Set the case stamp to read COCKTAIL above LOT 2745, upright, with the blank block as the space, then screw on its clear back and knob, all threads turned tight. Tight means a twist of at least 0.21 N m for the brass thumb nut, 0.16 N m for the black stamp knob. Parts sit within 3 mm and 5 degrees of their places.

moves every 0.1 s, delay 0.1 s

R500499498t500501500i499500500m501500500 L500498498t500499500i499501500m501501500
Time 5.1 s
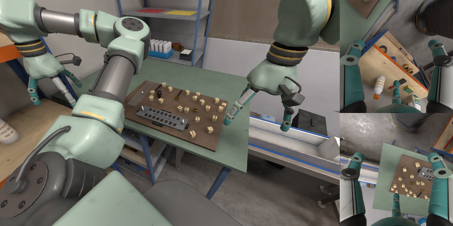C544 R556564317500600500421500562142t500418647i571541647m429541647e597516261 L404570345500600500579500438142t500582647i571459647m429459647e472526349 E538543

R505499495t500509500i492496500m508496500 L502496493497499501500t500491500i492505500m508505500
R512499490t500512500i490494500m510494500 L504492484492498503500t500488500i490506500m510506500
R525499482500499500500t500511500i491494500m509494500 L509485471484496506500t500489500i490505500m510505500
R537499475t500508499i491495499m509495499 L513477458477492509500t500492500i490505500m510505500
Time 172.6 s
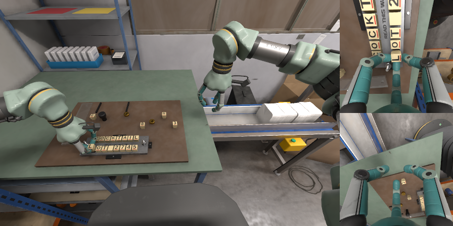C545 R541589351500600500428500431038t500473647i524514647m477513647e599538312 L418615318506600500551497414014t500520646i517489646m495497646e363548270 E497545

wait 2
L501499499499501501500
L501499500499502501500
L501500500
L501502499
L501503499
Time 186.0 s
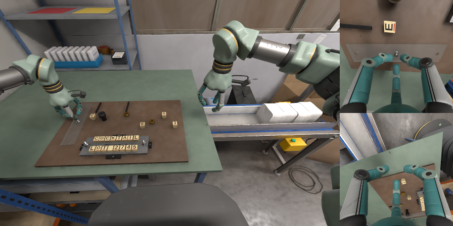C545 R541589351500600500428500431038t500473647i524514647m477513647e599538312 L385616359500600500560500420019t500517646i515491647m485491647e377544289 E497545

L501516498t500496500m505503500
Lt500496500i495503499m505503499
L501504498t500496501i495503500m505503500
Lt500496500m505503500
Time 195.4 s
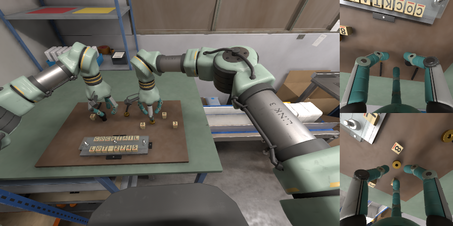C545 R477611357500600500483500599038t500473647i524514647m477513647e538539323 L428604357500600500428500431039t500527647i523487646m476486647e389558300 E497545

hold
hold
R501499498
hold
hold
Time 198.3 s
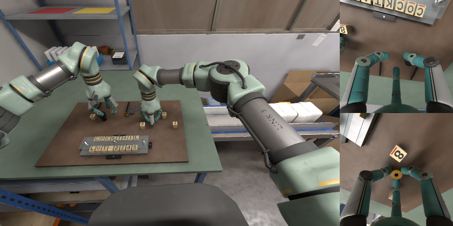C545 R477623357500600500483500599024t500480647i518510647m483510647e537547324 L428604357500600500428500431039t500527647i523487646m476486647e389558300 E497545

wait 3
R502490499
R501479497500499500500
R500462489500494500500
R497451477500488500500
R495452460500479500500
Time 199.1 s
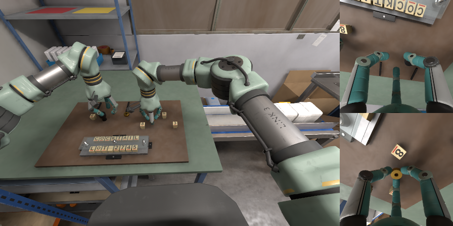C545 R477615356500600500480500598024t500480647i518510647m483510647e539539323 L428604357500600500428500431039t500527647i523487646m476486647e389558299 E497545

R493461446500472500500e508472496
R492477438500468500500
R491489437500467500500
R493496447500472500500
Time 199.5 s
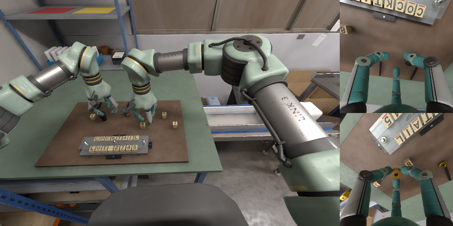C545 R474603338500600501449499586024t500480647i518510647m483510647e542530322 L428604357500600500428500431039t500527647i523487646m476486647e389558300 E497545

R495499459500478500500
R497503476500487500500
R499507488
hold
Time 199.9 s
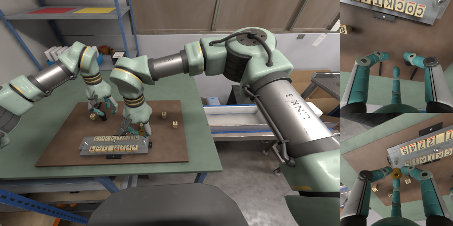C545 R472603325500600501430499571024t500480647i518510647m483510647e540530322 L428604357500600500428500431039t500527647i523487646m476486647e389558300 E497545

hold
R501500499
hold
hold
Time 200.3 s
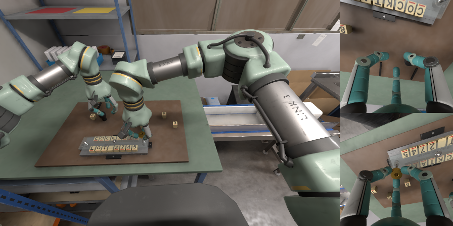C545 R471605325500600501429499571024t500480647i518510647m483510647e540530322 L428604357500600500428500431039t500527647i523487646m476486647e389558300 E497545

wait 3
R502501499 L508498505500499500500
R501504500499500499500 L516499512500498500500
R502507500 L527504523500496500500
R501508500 L534509530500495500500
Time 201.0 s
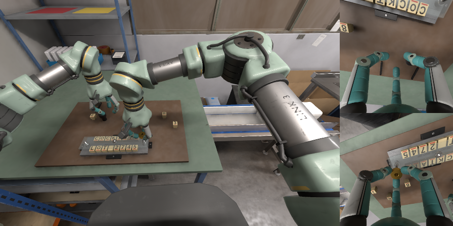C545 R472606325501600500429501571024t500480647i518510647m483510647e540531322 L432604361500600500429500429039t500527647i523487646m476486647e394558303 E497545

R501508499 L534513529500495500500
R501508499 L527514523e535504518
R501507498 L516514512501498500500e521502511
R501507498 L507512504e510503505
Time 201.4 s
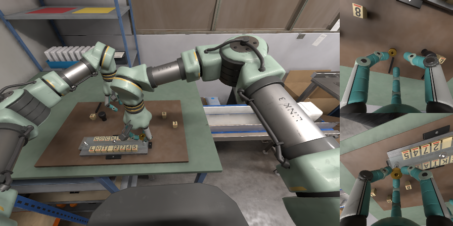C545 R471609325501600500429501571024t500480647i518510647m483510647e539533322 L441609369500600499432499426039t500527647i523487646m476486647e405559309 E497545

R501506498 L502507500e505506502
R501505498 Le504504502
R501503499
hold
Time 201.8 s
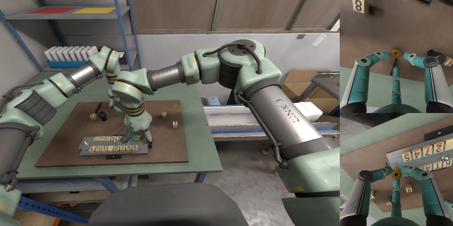C545 R471612325501600500429501571024t500480647i518510647m483510647e539535323 L442612370500600500433500426039t500527647i523487646m476486647e406560310 E497545

hold
hold
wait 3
L501502499
L501506499
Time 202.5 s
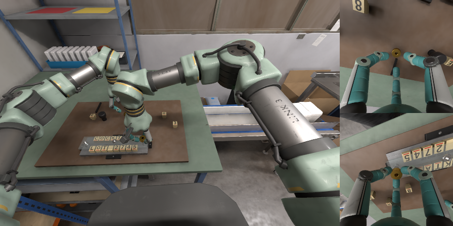C545 R471612325501600500429501571024t500480647i518510647m483509647e539535323 L442612370500600500433500426039t500527647i523487646m476486647e405560310 E497545

L501511499
L501515499
L501517499
L501517499t500495500i497502500m504502500
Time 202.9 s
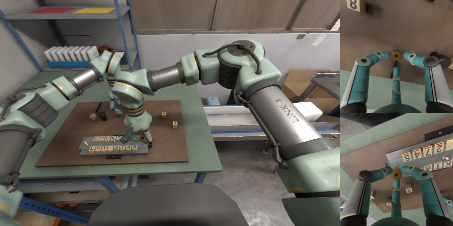C545 R471612325501600500429501571024t500480647i518510647m483509647e539535323 L442618370500600500433500426039t500527647i523487646m476486647e406563310 E497545

L501515498t500494500i496502500m504503500
L501512499t500494500i496502500m504503500
L501508499t500494500i496502500m504503500
Lt500494500i496502500m505502500
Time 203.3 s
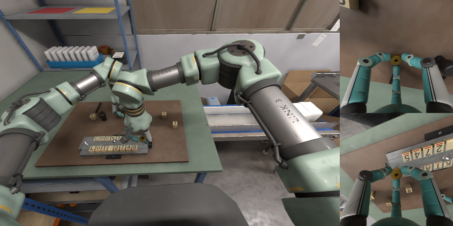C545 R471612325501600500429501571024t500480647i518510647m483509647e539535323 L442622370500600500433500426027t500520647i519489646m481490646e406567309 E497545

Lt500499499i496502500m501500500
Lt500497498i497502499m502501499
Lt500496498i496503498m504502498
hold
Li496502498
Lm503502499
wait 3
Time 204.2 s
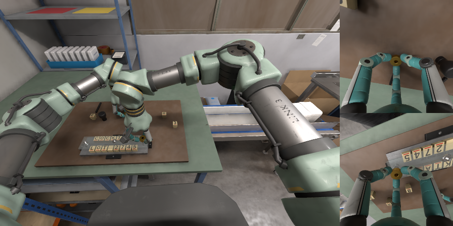C545 R471612325501600500429501571024t500480647i518510647m483510647e539535323 L442622370500600500433500426024t500519647i518489646m483490646e406567309 E497545

L501490498
L501479497
Rt500504498i496498498m504497498 L496462491500502500500
L490452481500504500500
L481452468500507500500
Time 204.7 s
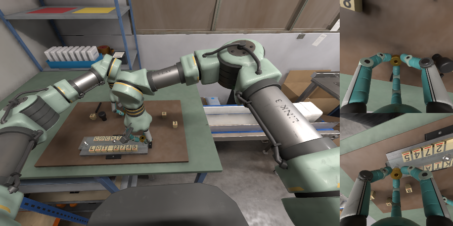C545 R471612325501600500429501571024t500480646i518510647m483509647e539535323 L441612368500600500431500427024t500519647i518489646m482490646e402561308 E497545

L474462456500510500500
L468477447500512500500
L464489442500513501500
L463496439499514501500
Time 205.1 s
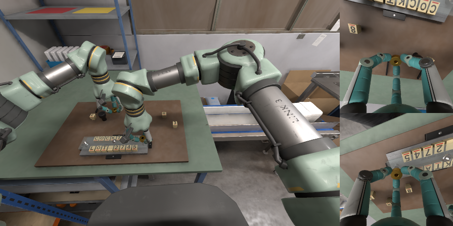C545 R471612325501600500429501571024t500480646i518510646m483509647e539535323 L430603352500600501422501437024t500519647i518489646m482490646e386556298 E497545

L463498438499514500500
L465499441499514500500
L468499445499513500500
L474499455499510500500
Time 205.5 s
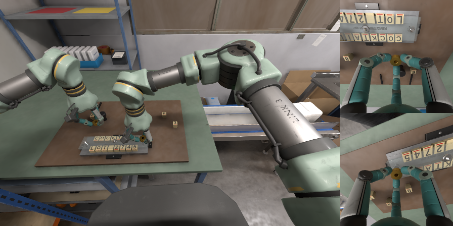C545 R472612325501600500429501571024t500480646i518510646m483509647e539535323 L419602334500600501414501449024t500519647i518489646m482490646e370556281 E497545

L481499467499507500500
L489503481499504500500
L496506491
L500506497
